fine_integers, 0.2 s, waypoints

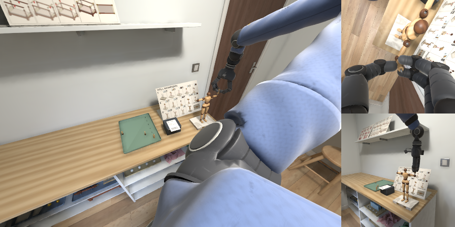R 222 -922 293, 11 6 -99, 98 -14 10, 0, tips 0 -13 158, 15 9 160, -15 9 160. Base. Head -56 40. Camera 98 -81 725, 43 -63 -64, -83 -56 0
22245,-92237,29257,23428,20356,1894,0,0,-1284,15800,1517,929,15965,-1517,939,15977,0,0,0,-9806,6952

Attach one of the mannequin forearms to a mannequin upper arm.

22124,-92210,29001,23398,20442,1729,0,0,-1092,15707,1517,771,15852,-1517,758,15900,-4,-3,2,-9783,6954
